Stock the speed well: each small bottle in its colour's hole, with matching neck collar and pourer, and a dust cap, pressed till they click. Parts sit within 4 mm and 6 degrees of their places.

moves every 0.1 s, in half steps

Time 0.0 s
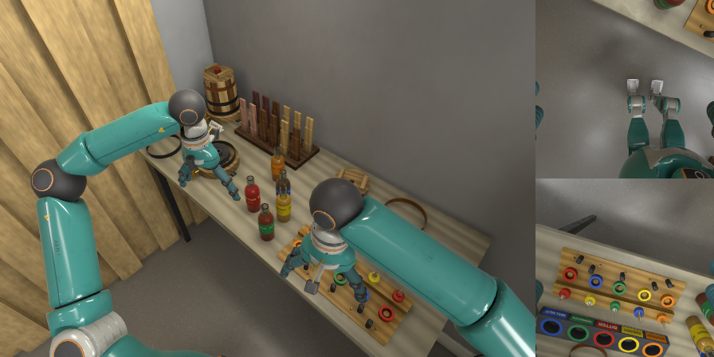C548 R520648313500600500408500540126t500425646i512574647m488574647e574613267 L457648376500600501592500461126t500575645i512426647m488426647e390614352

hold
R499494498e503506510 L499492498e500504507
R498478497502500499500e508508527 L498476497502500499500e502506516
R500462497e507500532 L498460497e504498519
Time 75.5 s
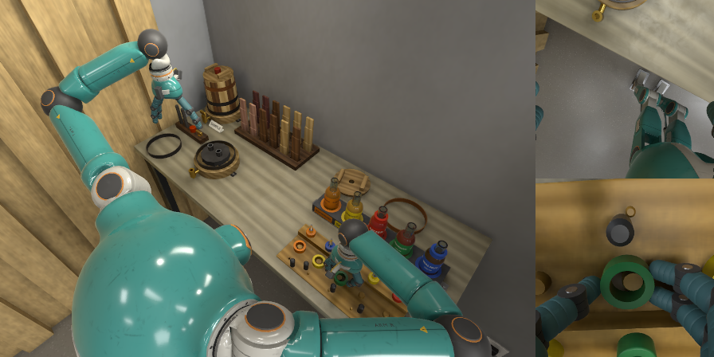C548 R545727352500600500427500569035t500474646i512527647m488526647e574651285 L424644443501600500595500469126t500575645i512426647m488426647e357615424

Rt500501500i500499500m500500501
Rt500506498i500492499m500495499
Rt500512496i500487497m500490497
Rt500517494i500484496m500486496
hold
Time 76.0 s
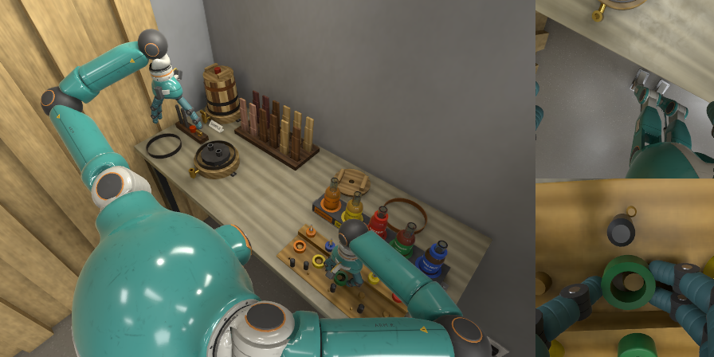C548 R545727352500600500428500569032t500476645i512526646m488525646e574651285 L424644443500600500595500469126t500575645i512426647m488426647e357615424

R502498499i500485496m500486496
R502484499t500516494
R502464499
R504438502
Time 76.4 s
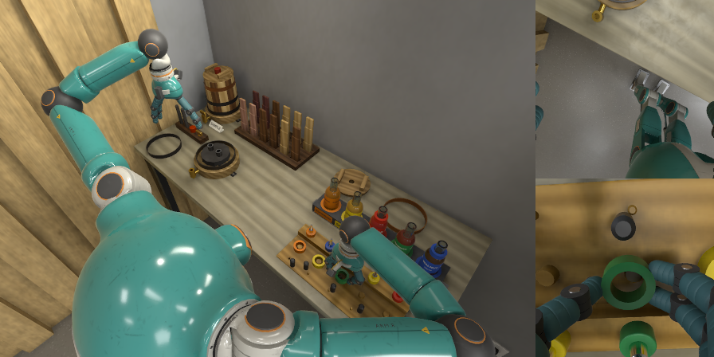C548 R545723352500600500428500569031t500477645i512526646m488525646e574649285 L424644443500600500595500469126t500575645i512426647m488426647e357615424

R508420504
R519410508
R532408513e498448494
R547410520e497452500
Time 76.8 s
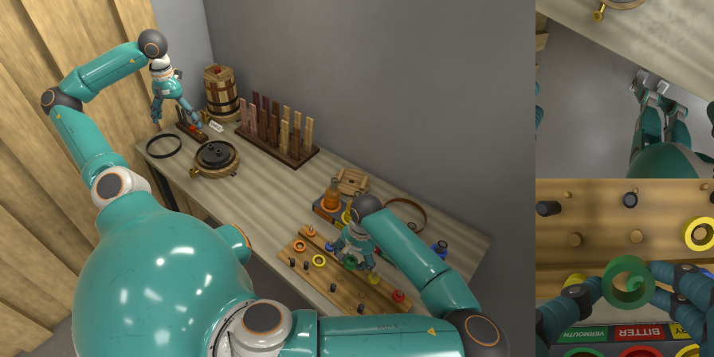C548 R551702354501600500428500569031t500477645i512526646m488525646e574639283 L424644443501600500595500469126t500575645i512426647m488426647e357614424

R559416526501500502500e498462504
R569430528e498474511
R580438533
R585446536
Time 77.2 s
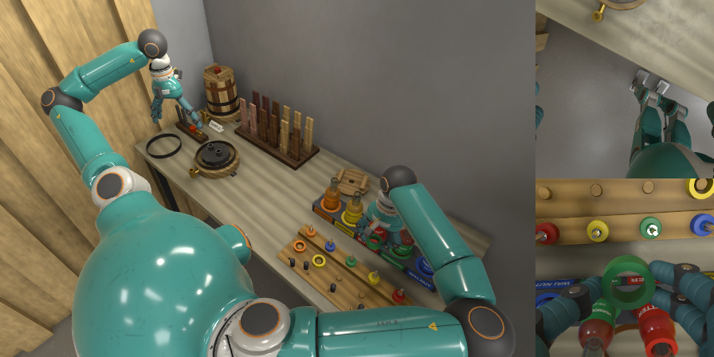C548 R566688361499600500428499569031t500477645i512526646m488525646e573632285 L424644443501600500595500469126t500575645i512426647m488426647e357614424

R586460535
R592468536
R593476538
R582490533
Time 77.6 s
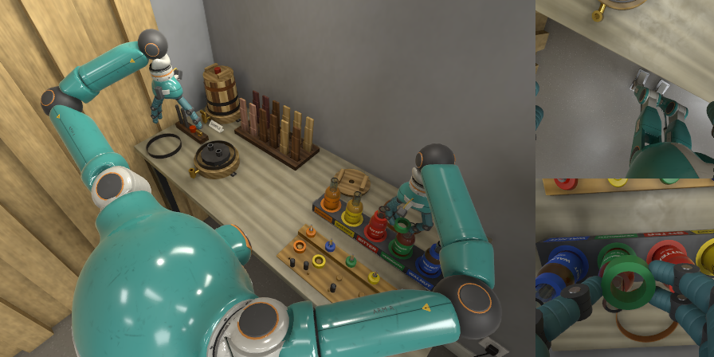C548 R586681369499600500427499569031t500477645i512526646m488525646e573632294 L424644443500600500595500469126t500575645i512426647m488426647e357614424

R568504527500500500500
R543514518
R522518509
R508514504
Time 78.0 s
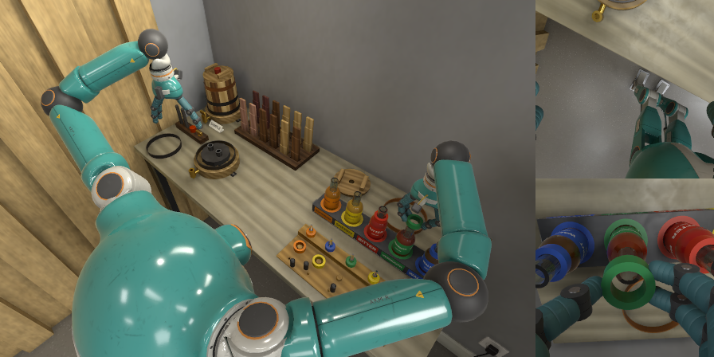C548 R594684372499600500427499569031t500477645i512526646m488525646e572634301 L424644443500600500595500469126t500575645i512426647m488426647e357614424

hold
hold
R500500500502500499500
hold
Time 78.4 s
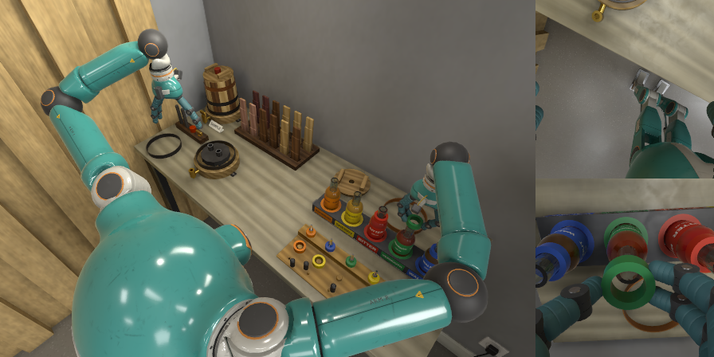C548 R594684372500600501427499569031t500477645i512526646m488525646e572634301 L424644443501600500595500469126t500575645i512426647m488426647e357614424

hold
R498504501
R498510501e500496500
R498512501
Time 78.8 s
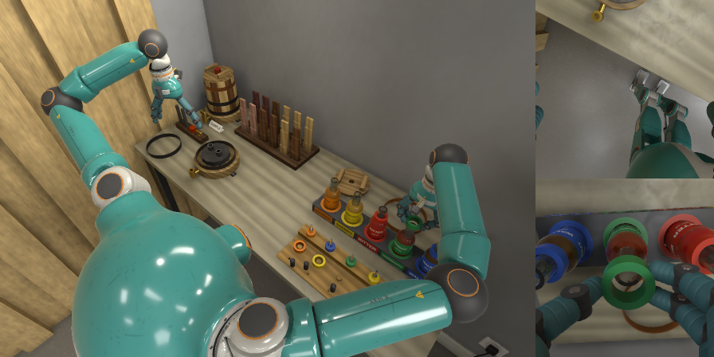C548 R594686372500600501427499569031t500477645i512526646m488525646e572634301 L424644443500600500595500469126t500575645i512426647m488426647e357614424

R500510500
R500512500
R500516500
R498524501
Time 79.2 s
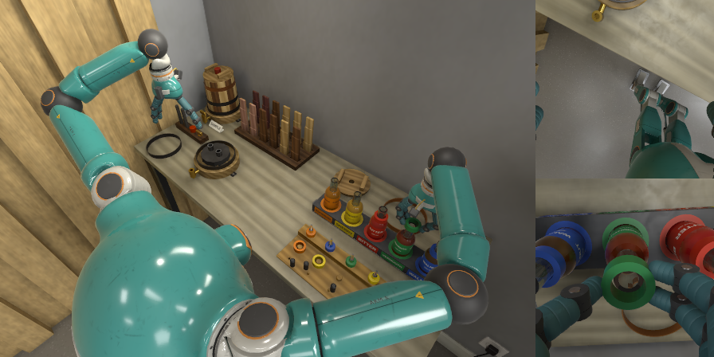C548 R594689372500600501427499569031t500477645i512526646m488525646e572635301 L424644443500600500595500469126t500575645i512426647m488426647e357614424

R500534500
R500538500
R500538500
R500532500
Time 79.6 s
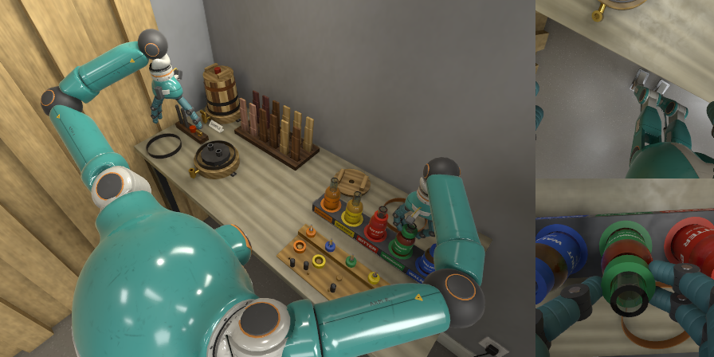C548 R593697372499600501427499569031t500477645i512526646m488525646e572638300 L424644443500600500595500469126t500575645i512426647m488426647e357614424

R501520502
R500510500
hold
R502500499
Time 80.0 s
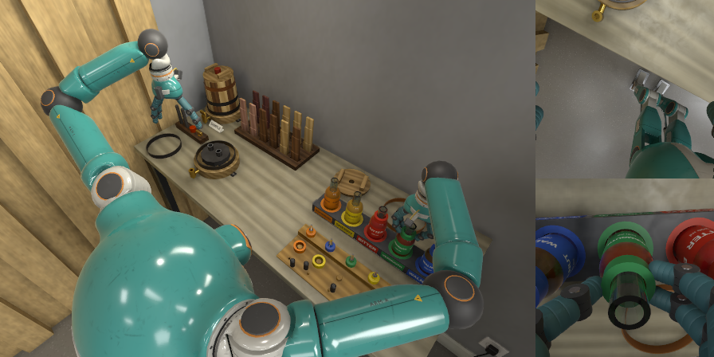C548 R593699373499600501427499569031t500477645i512526646m488525646e572640300 L424644443501600500595500469126t500575645i512426647m488426647e357614424

hold
Rt500512496i500489497m500489497
Rt500504499i500496499m500496499
R500502500t500499500i500501500m500501500
Rt500498500i500502500m500502500
Rt500497500i500503500m500503500
Rt500496500i500504500m500504500
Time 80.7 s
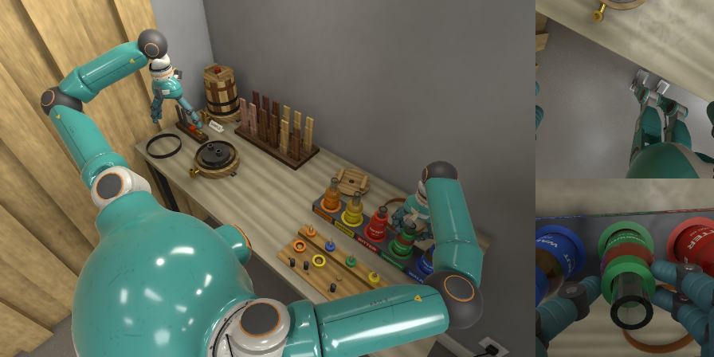C548 R593699373500600501427499569036t500474645i512528647m488527646e572640300 L424644443501600500595500469126t500575645i512426647m488426647e357614424

R500496500t500489500i500510500m500511500
R500478500i500507500m500509500
R498458501m500506500
R496432501
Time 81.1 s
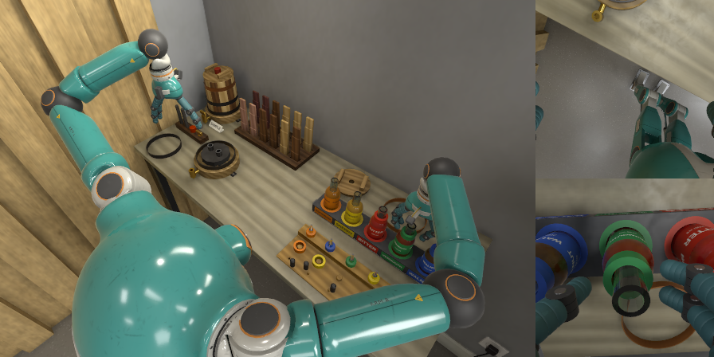C548 R594696373500600501427499569053t500465645i512535647m488535646e572638300 L424644443500600500595500469126t500575645i512426647m488426647e357614424

R486418498
R454432495e499462488
R420464493
R403500490
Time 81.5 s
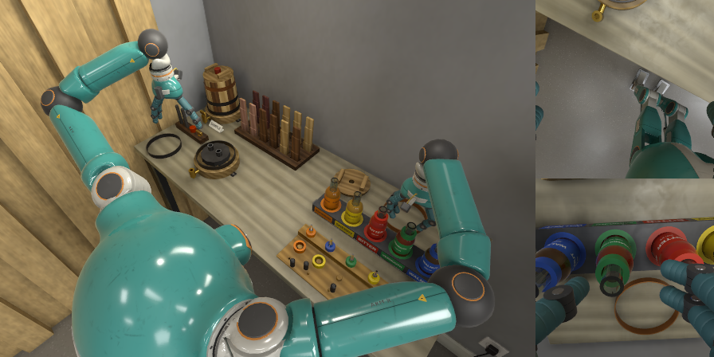C548 R584681372500600501427499569055t500463645i512536647m488536646e572631298 L424644443500600500595500469126t500575645i512426647m488426647e357614424

R400524490498500501500
R403542490
R407548492
R410556493
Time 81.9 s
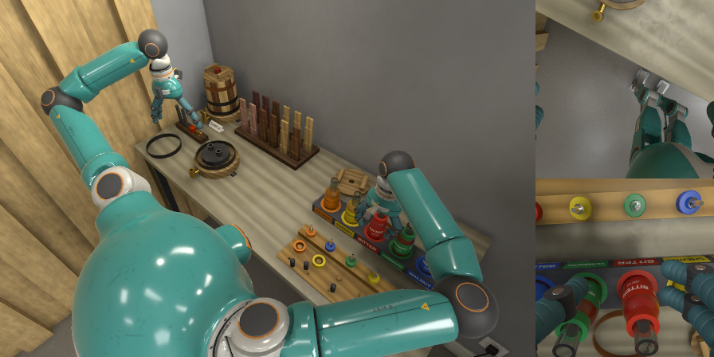C548 R563689369500600500427500569055t500463645i512536647m488536646e573634295 L424644443500600500595500469126t500575645i512426647m488426647e357614424

R411558492500500500500e500518510
R414564492
R420564493
R422570493498500501500
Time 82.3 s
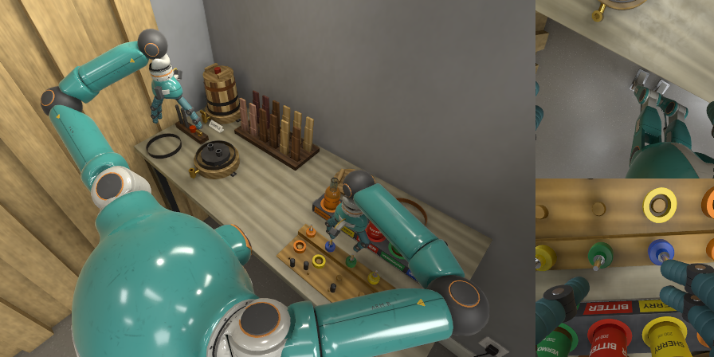C548 R547700368500600500427500569055t500463645i512536647m488536646e573639298 L424644443501600500595500469126t500575645i512426647m488426647e357614424

R427572492
R441570494
R456562495
R473548498
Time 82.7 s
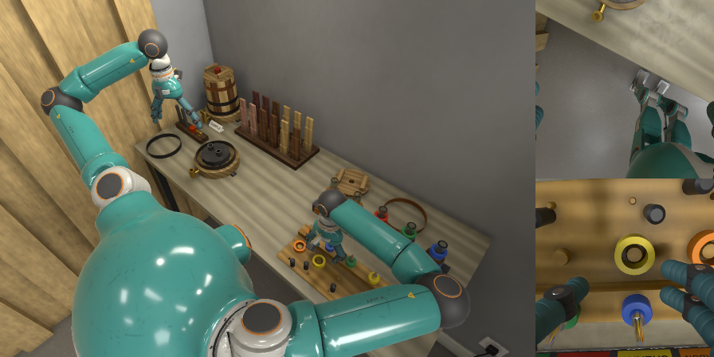C548 R532716366500600500427500569055t500463645i512536647m488536646e571648304 L424644443500600500595500469126t500575645i512426647m488426647e357614424

R489534498
R498516501
hold
R500500500
hold
R500502500t500504500i500496500m500496500
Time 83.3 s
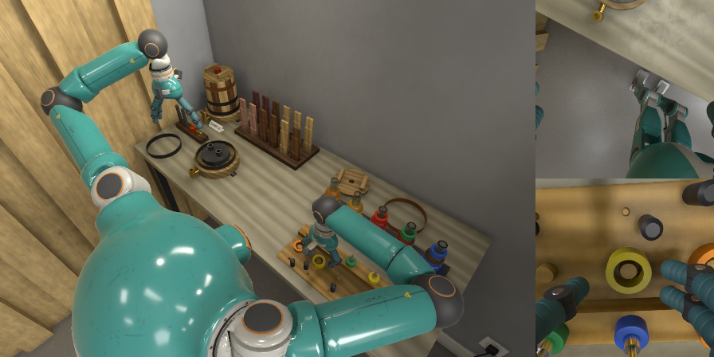C548 R530721366500600500427500569055t500463645i512536647m488536646e571651304 L424644443501600500595500469126t500575645i512426647m488426647e357614424

R500510500t500505500i500495500m500495500
R500518500i500495500
R502522499t500505500i500495500m500495500
R502524499t500505500i500495500m500495500
